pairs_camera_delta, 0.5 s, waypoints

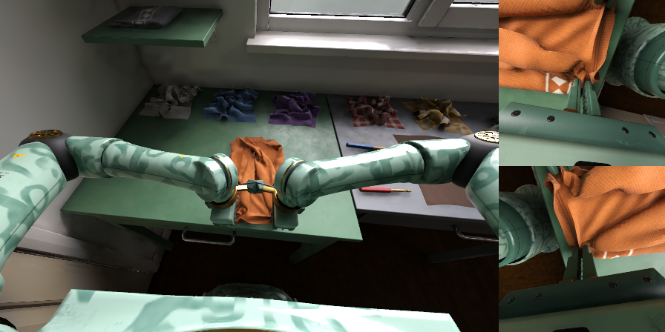R 73 142 495, -9 55 83, 6 -83 55, 4. L -48 135 500, 9 55 83, -6 83 -55, 6. Base. Head 3 55. Camera 1263, 0 -58 -82

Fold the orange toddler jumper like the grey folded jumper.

R: position x=+1 y=-10 z=-10 rotation rx=+0.0 ry=+0.2 rz=+0.4 grip=-4 | L: position x=-1 y=-11 z=-12 rotation rx=-0.3 ry=+0.2 rz=-0.2 grip=+1 | base forward=+0 left=+0 turn_left=+0.0
